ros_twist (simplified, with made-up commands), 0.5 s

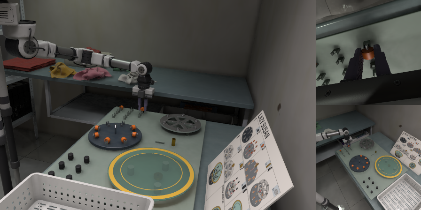R 799 -74 42, 0 0 -100, 78 -63 0, 20. Base. Camera 313 -1303 579, 40 84 -36, 91 -40 7

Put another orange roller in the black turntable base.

twist: {linear: {x: -0.030, y: -0.018, z: 0.063}, angular: {x: 0.00, y: 0.00, z: -0.66}}
gripper: {position: 0.000}
cmd_vel: {linear: {x: 0.000, y: 0.000}, angular: {z: 0.000}}
